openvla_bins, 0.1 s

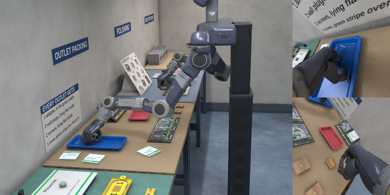R 117 -44 2392, 4 96 28, -95 12 -29, 0, tips 17 39 106, 19 51 108, 6 43 69, -10 41 61, -21 40 55. L -285 245 1920, 4 96 28, 88 -16 44, 16, tips 17 -26 106, 17 -68 107, 6 -44 74, -10 -40 66, -22 -39 59. Base. Camera 756, -4 -96 -28

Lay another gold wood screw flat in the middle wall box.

128 128 128 128 128 128 0 128 128 128 128 128 128 128 128 128 128 128 128 128 128 128 128 128 128 128 128 127 26 128 128 128 128 128 128 128 128 128 128 128 128 128 128 128 128 128 128
